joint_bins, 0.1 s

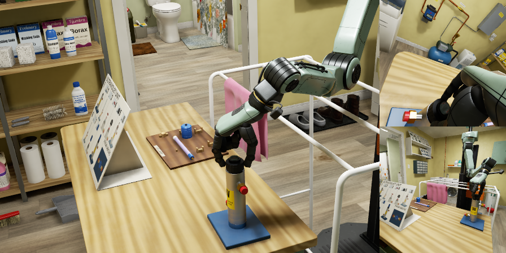R joints -30 30 81 -31 -91 54, 689 244 218, 0 0 -100, 87 -49 0, 29, tips 19 23 149, 20 88 150, 8 54 76, -13 52 68. Torso joints 775. Camera 1108 1253 830, -26 -87 -42, -94 32 -8

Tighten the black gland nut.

133 124 135 144 138 98 72 128 126 128 129 130 128 128 128 128 128 128 128 128
